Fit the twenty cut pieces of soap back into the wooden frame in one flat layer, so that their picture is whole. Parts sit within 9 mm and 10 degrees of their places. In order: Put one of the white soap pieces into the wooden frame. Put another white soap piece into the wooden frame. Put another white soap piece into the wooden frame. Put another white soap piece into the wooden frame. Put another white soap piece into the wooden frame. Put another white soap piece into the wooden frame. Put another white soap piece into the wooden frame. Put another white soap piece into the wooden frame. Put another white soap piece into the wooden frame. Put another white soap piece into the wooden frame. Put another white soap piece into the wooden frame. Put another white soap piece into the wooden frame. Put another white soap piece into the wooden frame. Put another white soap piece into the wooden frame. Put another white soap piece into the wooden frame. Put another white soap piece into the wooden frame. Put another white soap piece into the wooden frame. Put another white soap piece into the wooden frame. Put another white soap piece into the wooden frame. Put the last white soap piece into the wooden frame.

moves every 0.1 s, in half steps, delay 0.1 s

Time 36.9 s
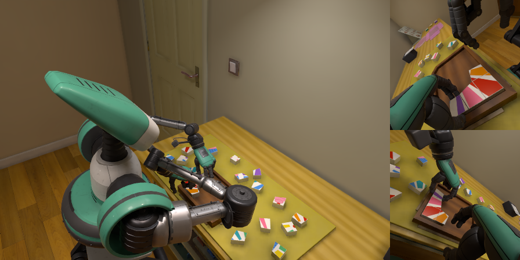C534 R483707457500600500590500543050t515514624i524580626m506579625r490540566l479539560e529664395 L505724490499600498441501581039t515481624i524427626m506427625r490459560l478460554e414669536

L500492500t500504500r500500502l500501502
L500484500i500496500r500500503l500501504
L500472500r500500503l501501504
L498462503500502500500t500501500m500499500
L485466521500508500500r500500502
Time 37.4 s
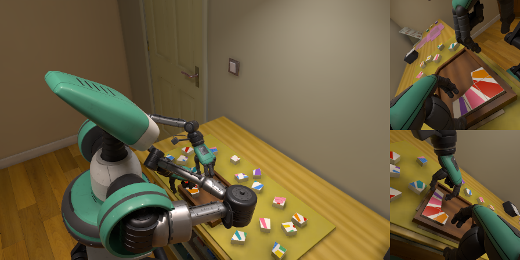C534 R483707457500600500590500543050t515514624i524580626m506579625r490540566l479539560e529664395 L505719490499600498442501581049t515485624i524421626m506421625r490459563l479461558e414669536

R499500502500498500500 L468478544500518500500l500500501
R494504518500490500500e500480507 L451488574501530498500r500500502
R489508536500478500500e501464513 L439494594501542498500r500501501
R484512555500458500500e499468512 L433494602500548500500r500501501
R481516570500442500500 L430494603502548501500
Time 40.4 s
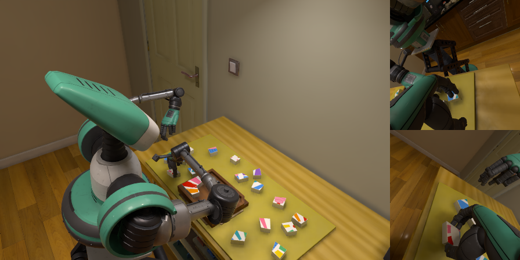C534 R470728505500600500469500595037t515521624i523573625m506573625r490540565l479539558e518675407 L462709554500600500541500591050t515486624i524421626m506420625r490460566l479461559e403658537

R498490499r500500497l500500498
R500478500t501505499i500497499m500497499
R501462498r500500497l500500498
R502452497l500501498
R509458491498510499500
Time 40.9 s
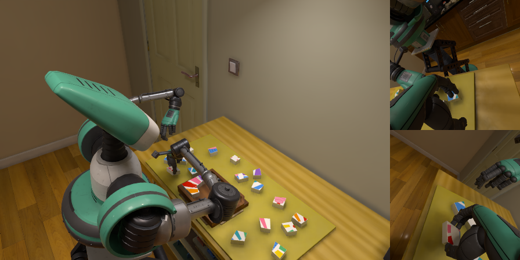C534 R470722505500600500469500595036t515522624i524573625m506573625r491540562l478539556e519674408 L462709554500600500541500591050t515486624i524421626m506420625r490460566l479461559e403658537

R522470484496524499500t500505500r499501498l500501498 L502500497
R537472470491544499500 L514506481
R548472461488562499500 L528514461
R555478456486568499500e517480483 L544522440
R556486454486570502500e515484483 L556528427
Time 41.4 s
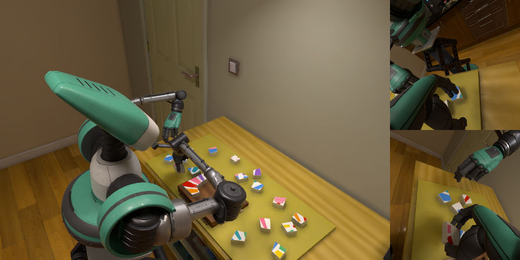C534 R478714498499600493507507600035t515522625i524573625m506573625r490541560l478541554e523669404 L466712549500600500541500591050t515486624i524421626m506420625r490460566l479461559e404659537

R559494454485570504500e513490482 L559526422
R561498453485570507500 L556520427
R561500450487570508500 L540518445
R559502449487570508500 L524518468498502499500
R558504451489570509500 L509510487
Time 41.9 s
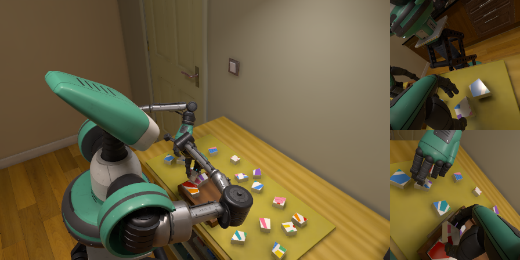C534 R494713485485598486565520574035t515522625i524573625m506573625r490541560l478541554e526668398 L479718531500600501541499591050t515486624i524421626m506420625r490460566l479461559e413665537

R553506454490566510500
R540506465493552510500
R525504479495532506500
R513502489498516503500
hold
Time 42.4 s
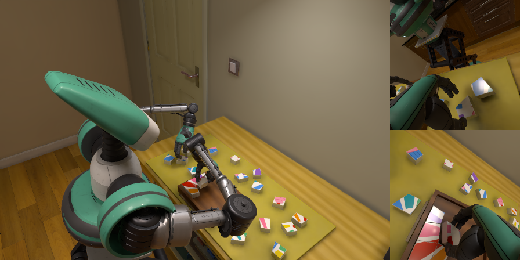C534 R505714476472595490588530536035t515522625i524573625m506573625r490541560l478541554e528671392 L480719530500600500542500591050t515486624i524421626m506420625r490460566l479461559e414666537

hold
hold
R499514502498498499500e500496503 L500520500500498500500
R499530502497496498500 L500540500t500497500i500503500m500503500
R499534502 L499542502t500491500i500509500m500509500
R496530502 L499534502t500498500i500501500m500501500
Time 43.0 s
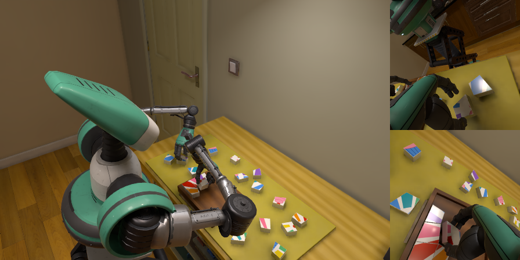C534 R505717476472595488589530535035t515522625i524573625m506573625r490541560l478541554e528671393 L480723530500600500541500591050t515486624i524421626m506421625r490460566l479461559e414667537

R497518500 L500522500t500494499i500503499m500502499r500500498l500500499
R499508502t500504499i500498500m500498500 L501510498t500501500m500504500r499500500l501500500
R500504500t500501500i500499500m500499500 Li500501500m500505500
R500502500t500499500i500501500m500501500 Lm500504500r500500501l500500501
R500500500t500498500i500501500m500501500 Lt500498500m500500499
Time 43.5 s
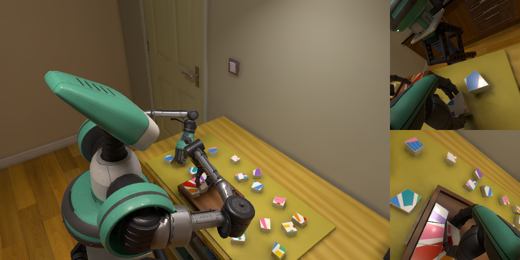C534 R504722476473595488588530536036t515522625i524573625m506573625r490541560l478541554e527673393 L480728530500600500541500591040t515481624i524425625m506428625r490460565l479461559e414669536

R497500500t500498500i500502500m500502500 L500498500t500495499i500502499m500501499r500500498l500500499
R492500497t500497500i500503500m500503500 L499490502r500500497l501500497
R491498496t500494500i500506500m500506500r500500501l500500501 L499478502i500502500m500502500
R489498495i500504500m500504500r500499503l500500502 L498462499r500500497l501500497
R489498495r500498503 L501452496500498500500r500499498l500499498e496480505
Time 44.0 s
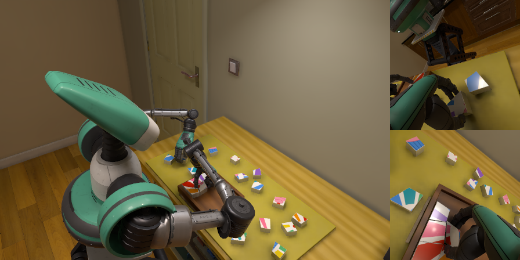C534 R503722476473595488588530536044t515518625i524577625m506577625r490541560l478541554e527674393 L480726531500600500541500591038t515480624i524425625m506428625r490460563l479461557e414668537

R492498497r500499503 L507462490502488501500i500503500r500499498
R497498498l500500502 L514478481502476501500
R500496500r500500502 L521484468503456500500
R502490501r500500502 L525482459506440499500t500495499m500503499l500500499
R502472501 L527480456508432499500r500499499
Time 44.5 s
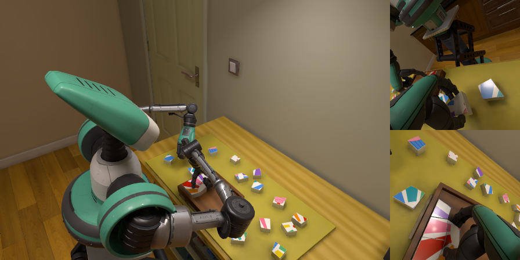C534 R502721475473595488588530536050t515514625i524579625m506579625r490540564l478541557e527674393 L483718526500600502523498597038t515480624i524426626m506428625r490459561l479460555e412664537

R502460497500498500500t500499500i500501500m500501500r500501501 L531482454506430499500
R517470480500488500500r500501501l501499501 L531484454506430499500t501495500
R537488460501476498500 L531488454506430502500
R556494437504454495500e532482405 L532490452506430502500
R570496420506436492500e531478372 L534492450505430504500
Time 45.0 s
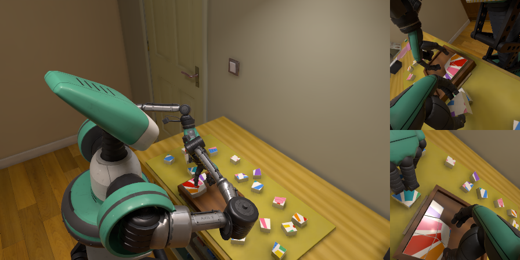C534 R506715471475596486585529544051t515514625i524580625m506580625r490540566l478540558e530671387 L491714515496600508460491591038t515480624i524426626m506429625r490458560l478460554e404661537

R576498412507430493500l500499501e519480355 L532494452505430504500
R576500412509428494500e503484354 L532496452504430505500
R576498412509426494500e486482359 L533496455504430505500
R577498410508428496500 L533498455504430505500
R577498410510428497500l501500500 L533500455502430507500
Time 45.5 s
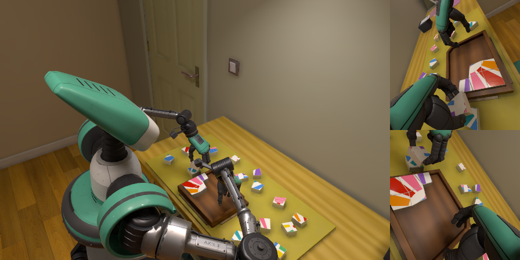C534 R526715448492598482542520589051t515513625i524580625m506580625r490540566l478539559e533666350 L500713502486599507413484547038t516480624i524426626m506429625r490458560l478460554e407662537

R579500409510428500500 L533502455501430508500
R580500410510426500500 L533500455500430507500e575526493
R580500410510426500500 L533502458500430507500
R579500412510426503500 L532504459499430509500
R578500413509426504500 L528504461497432508500
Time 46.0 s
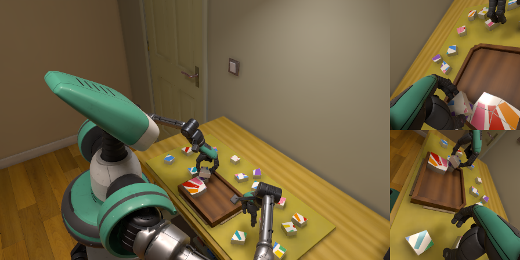C534 R548715424503599490477510597051t515513625i524580625m506580625r490540566l479539559e525663328 L509713489478597496404477485038t516480624i524426626m506429625r490458560l478460554e425669536

R577508415508426506500 L521502471499448504500
R569516422505428506500e523504544 L513500482499468502500
R548520444504444505500 L506500492499486502500
R528516468502464504500
R509510487499482502500 L497500500500500500500
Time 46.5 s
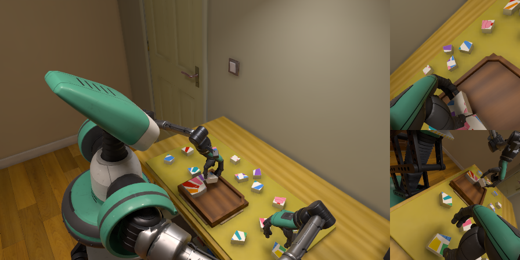C534 R568717403501600500424500566051t515513625i524580625m506580625r490540566l479539559e528664334 L514714482478596486418474449038t516480624i524426626m506429625r490458560l478460554e439674531

hold
hold
hold
R500522500 L501516498500496500500
R502542501t500503500i500497500m500497500 L501532498500492500500
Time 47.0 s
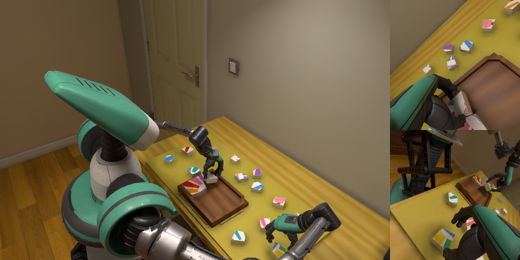C534 R569719402500600500420500559051t515513625i524580625m506580625r490540566l479539559e529665336 L514714482478596486418474449038t516480624i524426626m506429625r490458560l478460554e439674531

R500544500t500509500i500492500m500491500 L500536500
R500534500t500502500i500498500m500498500 L498528503
R500520500t500506499i500498500m500498499r500500498l500500499 L496518502
R500508500t500504499i500499500m500499499r500500497l500500497 L496508502t500496500m500502500
Rt500506499i500496500m500496500 L499504502t500499500i500501500m500501500
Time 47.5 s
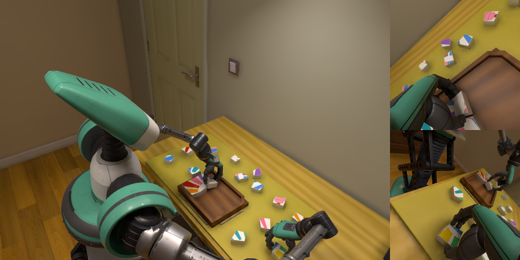C534 R569728402500600500420500559042t515518625i524576625m506576625r490540566l479539559e529668338 L513722482478596485420474446038t516480624i524426626m506429625r490458560l478460554e437677530

Rm500497500r500500497l501500497 Lt500501500i500499500m500499500
R498500499m500497500r500500497l501501498 Lt500501500i500498500
Rt500504499m500497499 L498500499t500502500i500498500m500498500
R500490500r500501498l500501499 L495498496t500502500i500497500m500497500
R500478500m500496499 L492498494t500505500i500495500m500493500r500500501l500500501
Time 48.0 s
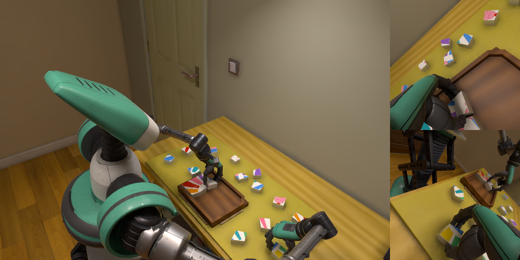C534 R569728402500600500420500559038t515521624i524573625m506574625r490540561l479540555e528668338 L513722483478596485420474446041t515482625i524424626m507427625r490458560l478460554e437677530

R500462500 L492498494i500496500r500500502l500501502
R496452502 L492498494l501501503
R480460517500510500500 Lr500500502l501501503
R460474535500524500500e490488470 L496498499i500501500r500500502
R436478555500544500500e480488456 L499496502r500500502l500500502
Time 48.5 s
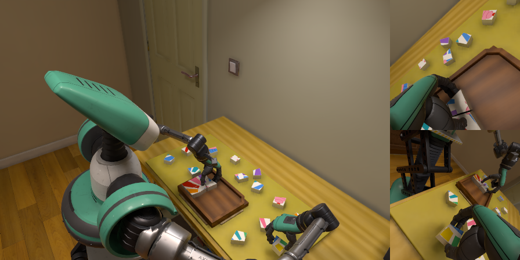C534 R567719403500600500421500562038t515521624i524573625m507574625r490541560l479540555e528666336 L512722481478596485420474446051t515486625i524419626m507420625r490458562l479461557e437677530

R417476570500560500500e473488448 L502490501r500500502
R408476579502568501500e474488454 L502472501
R405482579502570501500e480490466 L503460500t500502499i500498499m500497500r500501501l500500501
R409488577502568501500e490492483 L522468501501496498500
R411492579503566500500 L543488499502494497500t500502500r500501501
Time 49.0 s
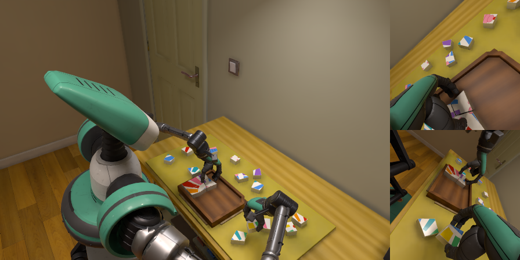C534 R546714421500600499464501593038t515521624i524573625m507574625r490541560l479540555e523662325 L512717481478597485420474446052t515487625i524420626m507420625r490459565l479461559e438675530

R412496577503564500500 L567496499505488494500
R410498576503562500500e520532544 L584498500507484490500
R410498576500564500500e529550573 L594498499510482490500
R410498580500568500500 L600498499511480488500
R411502581501570498500 L603498498511480488500e571490450
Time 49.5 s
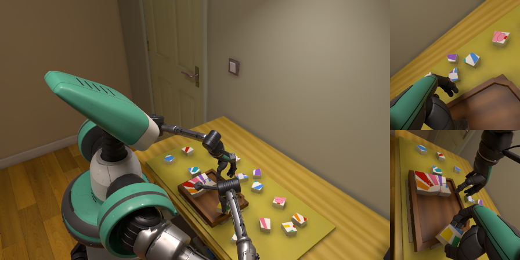C534 R521713442500600499523502597038t515521624i524573625m507574625r490541560l479540555e527668334 L531715481486598488426481435056t515489624i524418625m507418625r490460566l479461560e452676523

R412508577501570498500 L603500498511480488500e569486446
R429508560501558498500e504536641 L600506499512480487500e566488439
R455506539501540498500e497516599 L594516497511480488500e560492435
R479504519501520498500 L574518497510484490500
R491502506 L547516497507488493500
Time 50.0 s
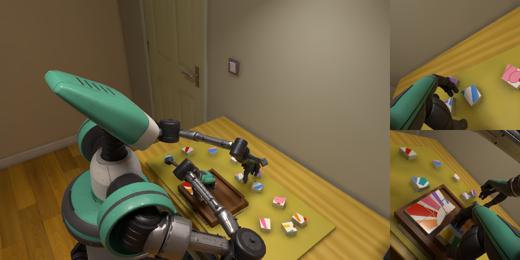C534 R502714459500600500570500571038t515521624i524573625m507574625r490541560l479540555e530679369 L558717481496600496438495422056t515489625i524418625m507418625r490460566l479461560e471673507

L524510498504494495500
L507504500502498497500
R500500500
hold
hold
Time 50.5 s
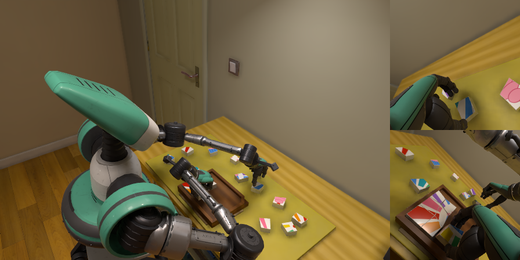C534 R501715460500600500572499569038t515521624i524573625m507574625r490541560l479540555e530680371 L565719481500600500443500418056t515489625i524418625m507418625r490460566l479461560e475673501

R501512498 L501514498
R503528500499498502500 L501534498t500498500i500501501m500501500
R502534501 L501542498t500493500i500507501m500507500
R497530500500498500500 L500538500t500489500i500511500m500511500
R494522501 L500526500t500495500i499502500m500502500r500500499l500500499
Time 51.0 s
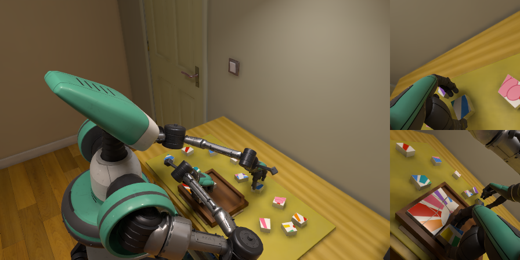C534 R501720460500600500572500570038t515521624i524573625m507574625r490541560l479540555e529682370 L565725481500600500442500418052t515487625i524420626m507419625r490460566l479461560e475675500

R496510502t501504500 L499512502t500495499i499502499m500501499r500500497l501500497
R496504502t500502500m500499500 L498504499t500494499i499501499m500502499
Rt500499500i500501500m500501500 Li500503500r500500497
R500502500 L500500500r500500497l500499498
Rt500498500i500502500m500502500
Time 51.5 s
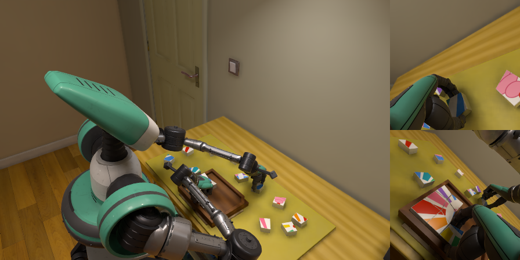C534 R500723460500600500571500570039t515520624i524573625m507574625r490541560l479540555e528683370 L565728481500600500442500418042t515481624i523425625m507423625r490460563l479461557e474677500

Rt500498500i500503500m500503500 L500494500r500499498l500499498
Rt500496500i500505500m500504500 L500484500
R500496500t500493500i500505500m500504500r500500502l500500502 L500466500
R498490499t500493500r500500503 L499452502
R498474499t500496500l500500503 L490456503500508500500e494480522
